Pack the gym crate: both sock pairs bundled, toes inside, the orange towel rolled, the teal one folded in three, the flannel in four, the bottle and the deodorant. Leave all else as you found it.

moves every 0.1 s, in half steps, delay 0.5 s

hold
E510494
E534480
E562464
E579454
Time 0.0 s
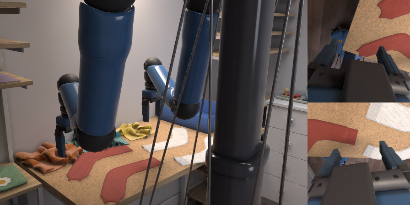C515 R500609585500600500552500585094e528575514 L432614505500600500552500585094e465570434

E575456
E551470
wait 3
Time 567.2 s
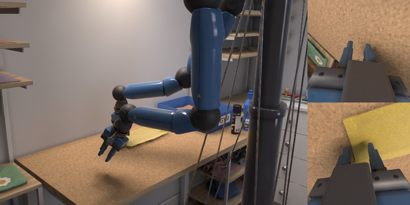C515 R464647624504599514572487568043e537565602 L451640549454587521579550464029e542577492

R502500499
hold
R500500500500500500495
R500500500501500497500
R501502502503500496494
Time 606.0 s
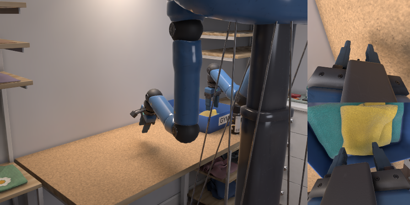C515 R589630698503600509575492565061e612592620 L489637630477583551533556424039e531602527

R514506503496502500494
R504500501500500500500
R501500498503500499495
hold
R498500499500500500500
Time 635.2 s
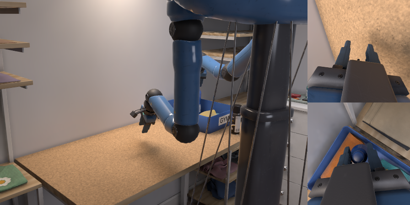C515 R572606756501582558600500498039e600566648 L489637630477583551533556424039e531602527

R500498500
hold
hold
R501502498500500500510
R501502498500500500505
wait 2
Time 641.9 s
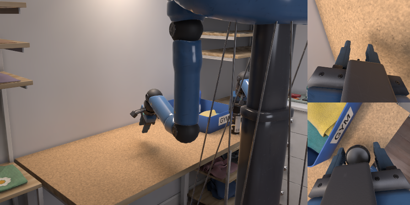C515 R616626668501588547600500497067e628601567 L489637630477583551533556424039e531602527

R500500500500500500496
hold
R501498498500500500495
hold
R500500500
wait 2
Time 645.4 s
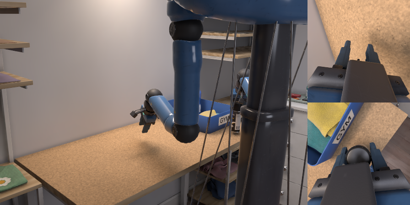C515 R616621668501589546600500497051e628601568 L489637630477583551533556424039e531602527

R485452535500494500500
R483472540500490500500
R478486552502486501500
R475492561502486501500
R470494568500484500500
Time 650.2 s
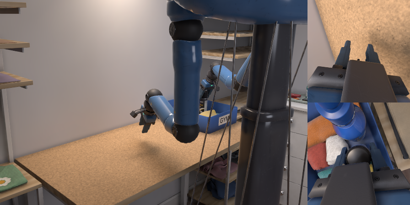C515 R581623742476588540585500552051e612579640 L489637630477583551533556424039e531602527

R501500498
R501500498
R500500500
R500500500
R498500499
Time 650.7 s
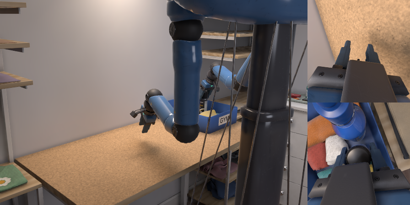C515 R581624742476588540585500552051e612579640 L489637630477583551533556424039e531602527

R499502497
R501502498
hold
R500504500
hold
hold
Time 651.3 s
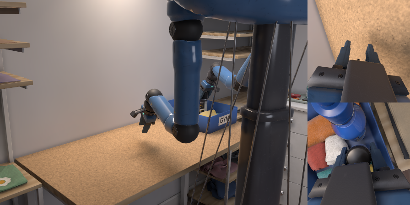C515 R580625742476588540585500552051e612579640 L489637630477583551533556424039e531602527

R500500500
hold
hold
hold
R500498500
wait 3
R500498500500500500510
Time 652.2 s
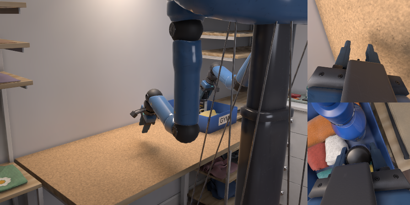C515 R580625742476588540585500552051e612579640 L489637630477583551533556424039e531602527

R501500498500500500505
R501502498
hold
R500502500500500500504
R500500500
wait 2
R500498500500500500506
hold
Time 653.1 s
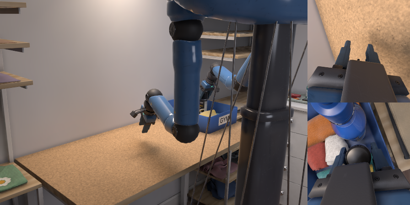C515 R581625742476588540585500552056e612579640 L489637630477583551533556424039e531602527

R501498498500500500505
R501498498
R500498500
hold
R500498500
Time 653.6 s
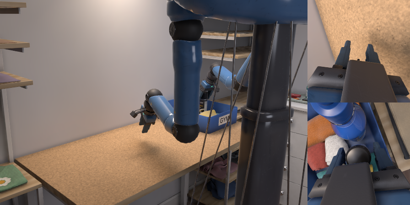C515 R580625742476588540585500552067e612579640 L489637630477583551533556424039e531602527

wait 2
R501496498
R505482493
R509464486500500500503
R515446478
R518434470500500500506
R514440463500504500500
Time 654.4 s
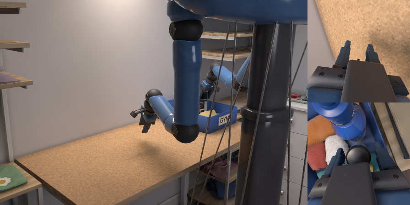C515 R581624742476588540585500552072e612579640 L489637630477583551533556424039e531602527

R508454456498506499500
R495462445496508499500
R484466434496512499505
R473472424498512499500
R467478419498512499500
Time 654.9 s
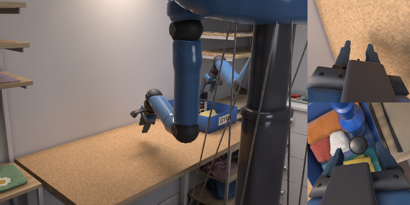C515 R584612736476588540586500552078e614581637 L489637630477583551533556424039e531602527

R466488421496510499500
R466496425496508499503
R468500428496506499500
R467502430496504499500
R467502430496504499500
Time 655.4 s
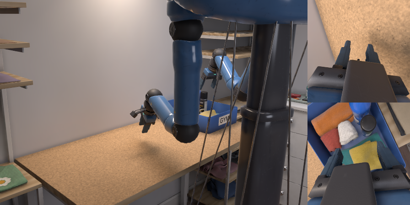C515 R580602719480589541590500543083e612587628 L489637630477583551533556424039e531602527

R467502430496504499500
R465502429496502499500
R462504430496502499503
R462506432496504499500
R460508429496504499504
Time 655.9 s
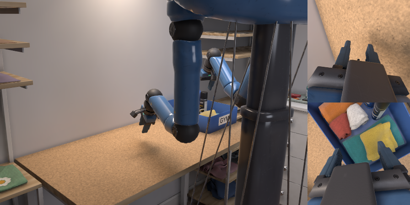C515 R571601698484590540593500537086e609593617 L489637630477583551533556424039e531602527

R460510429496504499500
R459512433
R465510446497502501500
R476508461497502501500
R488504481
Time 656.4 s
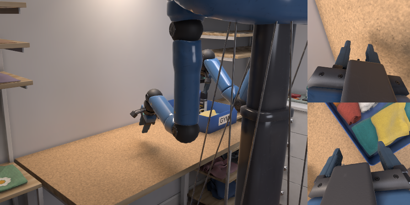C515 R561602679487592538594499534086e607596607 L489637630477583551533556424039e531602527

R496502494498500499500
hold
hold
L500500500500500500518
hold
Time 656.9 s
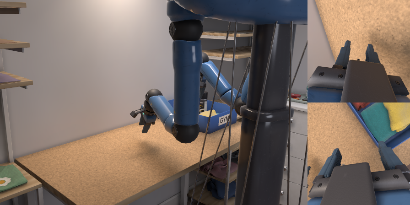C515 R552605664488592536595500531090e607598599 L489637630477583551533556424039e531602527

hold
hold
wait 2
L500498500500500500517
hold
hold
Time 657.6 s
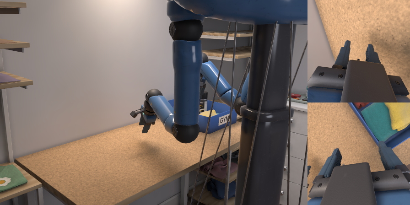C515 R552605664488593536595500531090e606598599 L489637630477583551533556424047e531602527

hold
L500500500500500500516
hold
hold
hold
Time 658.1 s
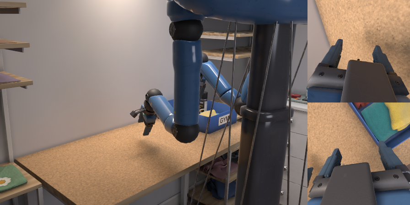C515 R552605664488593536595500531090e606598599 L489637630477583551533556424074e531602527

hold
hold
hold
hold
hold
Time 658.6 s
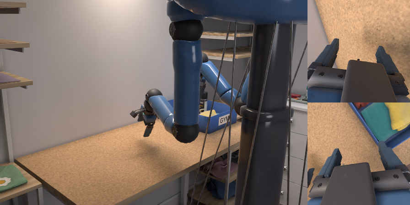C515 R552605664488593536595500531090e606598599 L489637630477583551533556424090e531602527

hold
hold
hold
hold
hold
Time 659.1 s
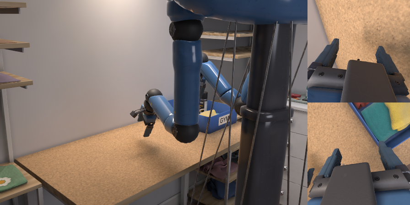C515 R552605664488593536595500531090e606598599 L489637630477583551533556424090e531602527

done
